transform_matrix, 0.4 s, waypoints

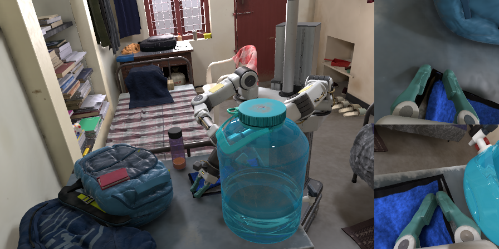R 500 103 22, 4 83 -56, 63 41 66, 0. L 701 -35 20, 61 -31 -73, -46 -89 0, 19. Camera 1311 514 717, -66 -60 -45, -63 77 -11
right matrix: -0.774 0.632 0.040 0.500 0.379 0.412 0.829 0.103 0.507 0.657 -0.558 0.022; gripper: 0.000
left matrix: 0.645 -0.455 0.614 0.701 -0.332 -0.890 -0.312 -0.035 0.688 -0.002 -0.725 0.020; gripper: 0.019

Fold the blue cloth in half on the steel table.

right matrix: -0.768 0.638 0.050 0.500 0.389 0.403 0.829 0.103 0.509 0.656 -0.558 0.022
left matrix: 0.654 -0.437 0.618 0.704 -0.319 -0.899 -0.299 -0.030 0.686 -0.001 -0.727 0.019; gripper: 0.028
